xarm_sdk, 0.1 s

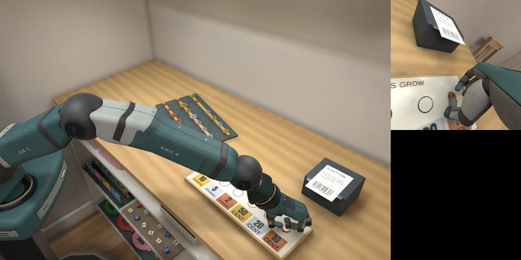R 799 -102 19, 0 0 -100, 99 -16 0, 9, tips 18 29 107, 17 64 108, 6 43 70. Camera 605 -563 694, -3 80 -60, 100 0 -6
arm.set_servo_cartesian([799.4, -101.7, 19.1, 180.0, -0.1, 80.9])
arm.set_gripper_position(82)
arm.move_thumb(17.7, 29.2, 106.5)
arm.move_index(17.4, 64.4, 108.4)
arm.move_middle(6.4, 42.6, 69.9)

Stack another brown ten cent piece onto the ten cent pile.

arm.set_servo_cartesian([795.4, -95.1, 29.0, 180.0, -0.1, 81.4])
arm.set_gripper_position(81)
arm.move_thumb(17.4, 29.1, 106.5)
arm.move_index(17.6, 64.2, 108.2)
arm.move_middle(6.4, 43.6, 73.3)
